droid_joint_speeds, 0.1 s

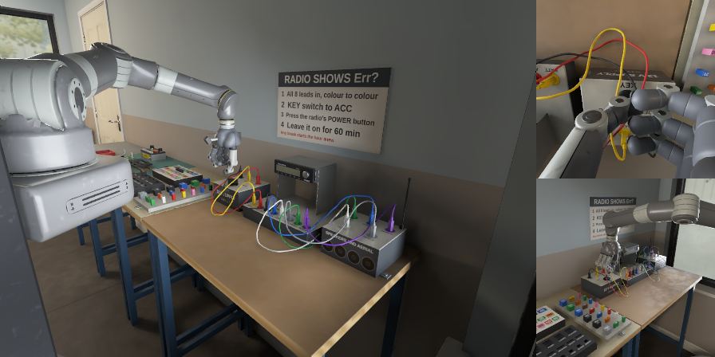R joints -35 76 -68 73 -84 -88 110, 736 13 1007, 1 0 -100, 45 89 0, 0, tips 0 14 168, 30 14 132, 0 14 132, -30 14 133. Torso joints 917. Base. Camera -264 -507 1323, 90 32 -29, 33 -94 1

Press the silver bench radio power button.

[0.39, -0.11, 0.03, -0.59, -0.12, -0.32, 0.34, 1.00, 0.000, -0.036, 0.017, 0.000, 0.000, 0.000, 0.000, 0.000, 0.000, 0.000, 0.000, 0.000, 0.000, 0.000, 0.000, 0.00]
